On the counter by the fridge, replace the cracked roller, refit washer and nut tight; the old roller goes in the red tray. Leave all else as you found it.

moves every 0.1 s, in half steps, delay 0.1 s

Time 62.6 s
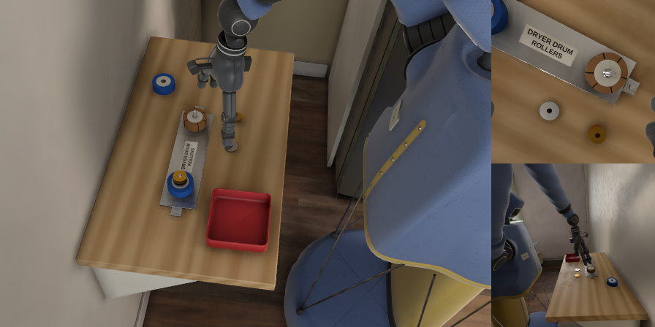C554 R497713444486599500473496596152t500408677i515589679m485589678e546580536

R494500503499506504500t500512500i500488500m500488500
R487500508497508508500t500512499i500489499m500489499
R482500512497510510500t500509499i500491499m500490499
R482502514498512512500t500507500i500490500m500489500
R480502513498512512500t500506500i500488500m500488500
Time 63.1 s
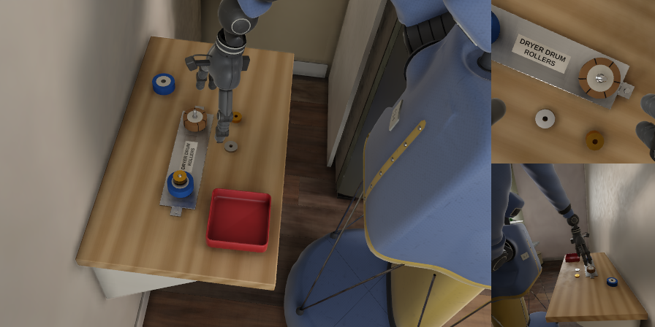C554 R494713446482598499478497598132t500422676i515576678m485576678e546581539

R480502511496512512500t500506500i500488500m500488500e504506513
R480502513496512512500t500507500i500489500m500489500
R482502514497512510500t500508500i500488500m500488500
R480502513497514510500t500508500i500488500m500488500
R482506512497512510500t500509500i500488500m500488500
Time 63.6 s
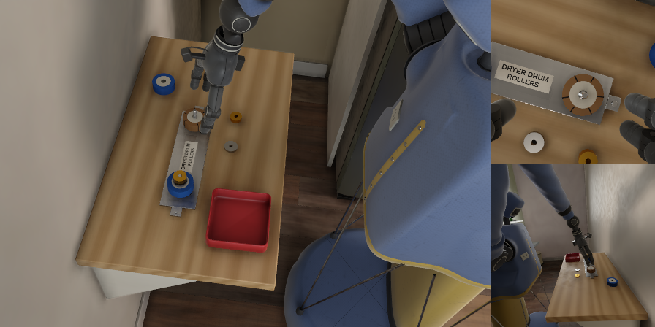C554 R488714450472596499490498599104t500432677i515559678m485558678e547582542

R487514508497508510500t500509500i500489500m500490500
R491520505499506506500t500509500i500495500m500495500
R496524501499504504500t500509500i500496500m500497500
R498526498t500509500m500498500
R502526498t500501500e484514500
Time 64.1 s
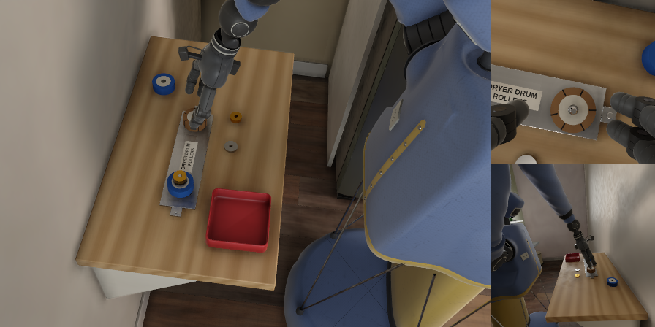C554 R484719453466594499497500600078t500445677i515546678m485546678e545585543

R502526498t500503500i500495500m500495500e486512498
R502524498t500501500i500499500m500499500
R502524498t500506500i500497500m500497500
R502522498t500503500i500502500m500502500
R502516498t500503500
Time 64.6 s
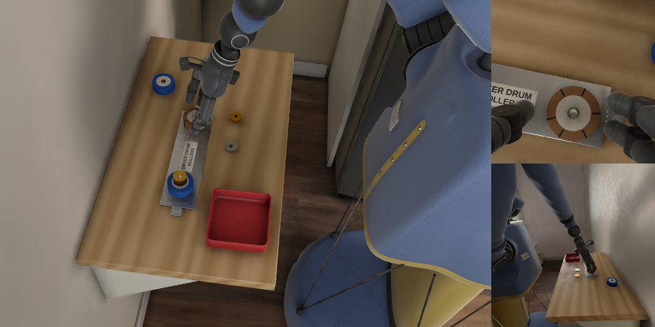C554 R484726453466594499498500600069t500451677i515543678m485543678e540588542

R503506496
Ri500501500
hold
Rt500505500i500495500m500495500
hold
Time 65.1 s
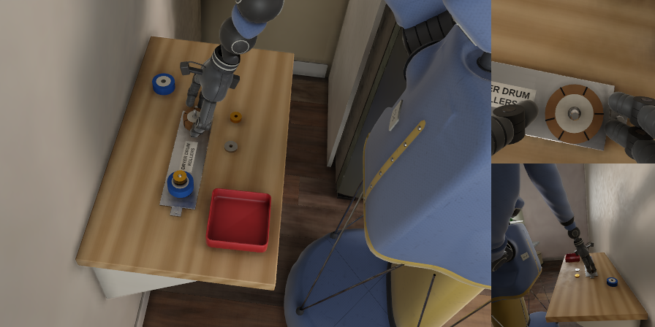C554 R484728453466594499497500600068t500454677i515544678m485544678e538590542

Rt500505500i500495500m500495500
Rt500505500i500495500m500495500
Rt500505500i500495500m500495500
Rt500505500i500495500m500495500
Rt500505500i500494500m500495500
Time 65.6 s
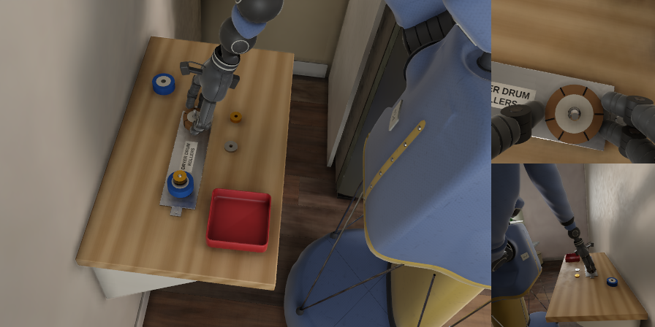C554 R484729453466594499497500600053t500461677i515537678m485537678e538590542

Rt500501500i500499500m500495500
Rt500503499i500497499m500498499
Rt500508498i500494499m500495499
Rt500513497i500491498m500492498
Rt500513497i500491498
Rt500513497i500490498m500491498
Rm500490498
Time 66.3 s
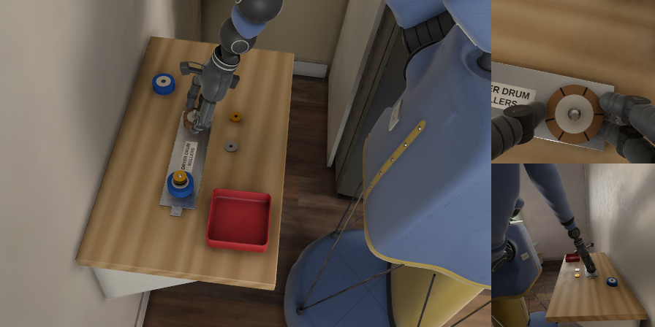C554 R484729453466594499497500600049t500464676i515536678m485535678e538590542

hold
Ri500489498
hold
R500490498
R500478498
R502466498
R502458498e527482508
R502452498
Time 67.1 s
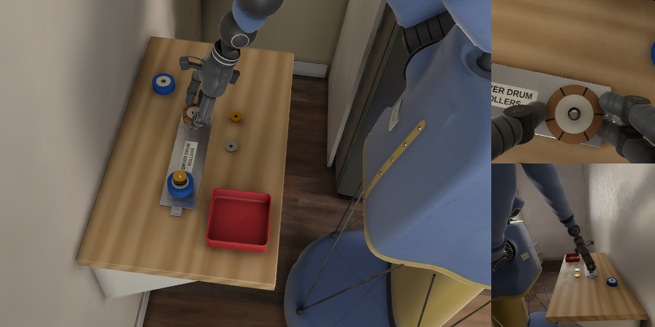C554 R484724453466594499497500600049t500464676i515535678m485534678e541588543

R503448496
R506450487500496500500
R512454469502486498500
R521466448503476496500e507482481
R530484427503468496500e490488470
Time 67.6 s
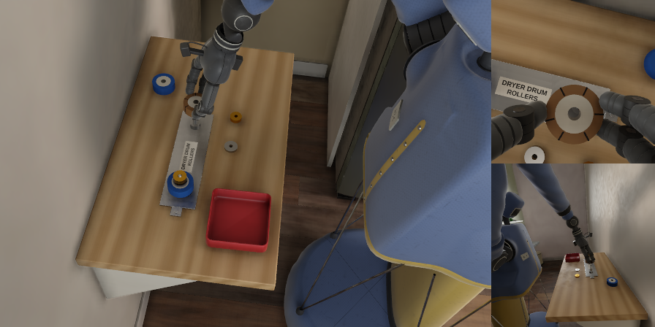C554 R486712449467594497491500600049t500464676i515535678m485534678e548583543

R536498416501464496500e478496467
R536502414501462496500e474500468
R536500416499462496500e476502470
R538500414499460496500e474504468
R538500414498460498500e474504466
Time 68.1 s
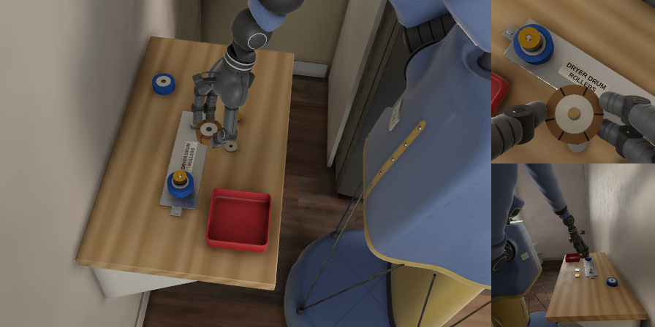C554 R495711427473595488458499591049t500464676i515535678m485534678e544579532

R536500414498460500500e472506466
R536500414496460499500e472508466
R536502414496460499500
R536500416496462501500
R536500414496462503500
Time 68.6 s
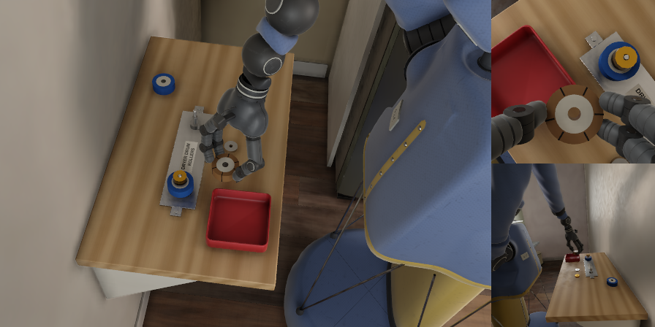C554 R504712404479595478429500570049t500464676i515535678m485534678e537579520

R535508420496464503500e471512460
R529520431496468501500e469516462
R521528452496478501500
R511530475
R505524493498496500500
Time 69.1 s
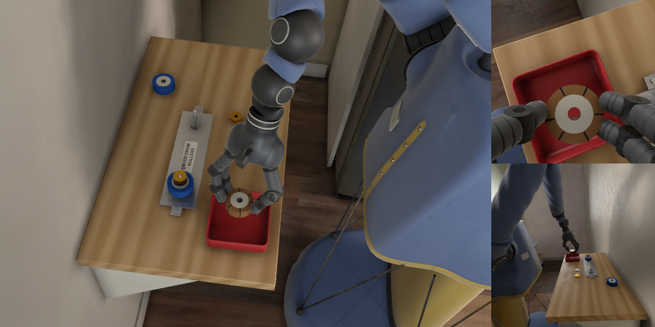C554 R511717387484594471413500549049t500464676i515535678m485534678e529582508

hold
hold
hold
hold
R503508494500504502500
R503518494500506502500
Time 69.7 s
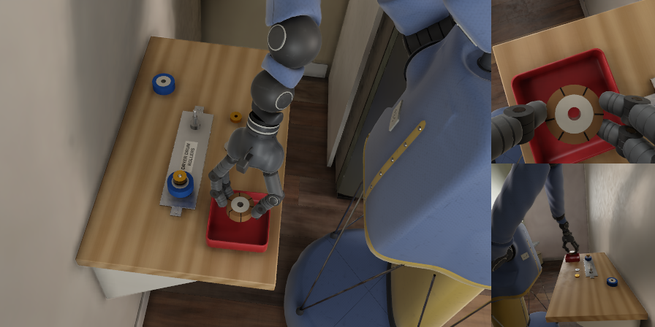C554 R511719387484594470412501548049t500464676i515535678m485534678e526584507

R503534494500504500500
R503542496500504500500
R502540498e476520481
R502530498e484514486
R503524496e485514492
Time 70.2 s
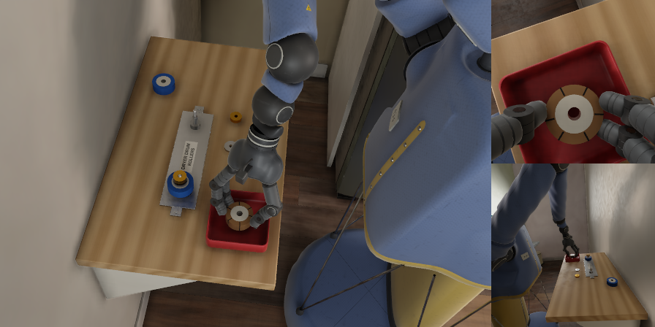C554 R511728386483594470414500551049t500464676i515535678m485534678e521588502

R502518498t500509498i500492498m500493498
R500508498t500503499i500497499m500498499
Rt500499500i500501500m500501500
Rt500498500i500502500m500502500
Rt500497500i500504500m500504500
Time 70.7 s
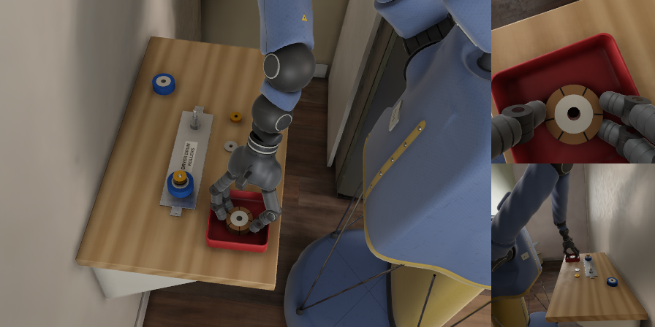C554 R511732386482594470414500551051t500462677i515536678m485535678e519589501

Rt500497500i500504500m500505500
hold
Rm500504501
hold
hold
R502486498
